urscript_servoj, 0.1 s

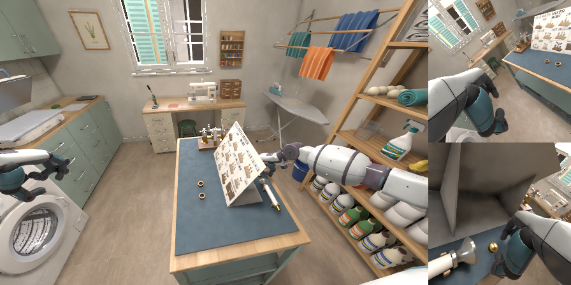R joints 56 67 -66 91 86 -39 -20, 666 -418 40, 1 0 -100, 81 59 1, 19, tips 24 30 133, 25 86 135, 9 54 93. L joints 100 96 -85 130 83 -60 19, 483 421 343, -1 0 -100, -95 30 1, 17, tips 24 -32 133, 25 -85 135, 8 -54 93. Torso joints 561. Base. Camera 124 -16 707, 79 -15 -59, -18 -98 0
servoj([0.9731, 1.1679, -1.1486, 1.5964, 1.4945, -0.6731, -0.3425]) # right
rq_move(214) # right
set_thumb([0.024, 0.030, 0.133]) # right
set_index([0.025, 0.086, 0.135]) # right
set_middle([0.009, 0.054, 0.093]) # right
servoj([1.7438, 1.6766, -1.4874, 2.2622, 1.4484, -1.0412, 0.3236]) # left
rq_move(219) # left
set_thumb([0.024, -0.032, 0.133]) # left
set_index([0.025, -0.085, 0.135]) # left
set_middle([0.008, -0.054, 0.093]) # left
set_torso([0.561])
set_base([0.000, 0.000, 0.0000])

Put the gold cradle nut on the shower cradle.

servoj([0.9673, 1.1586, -1.1524, 1.5948, 1.4788, -0.6646, -0.3309]) # right
rq_move(213) # right
set_thumb([0.024, 0.030, 0.134]) # right
set_index([0.025, 0.085, 0.135]) # right
set_middle([0.009, 0.054, 0.092]) # right
rq_move(218) # left
set_thumb([0.024, -0.033, 0.133]) # left
set_middle([0.009, -0.054, 0.092]) # left
set_base([0.000, 0.000, -0.0001])
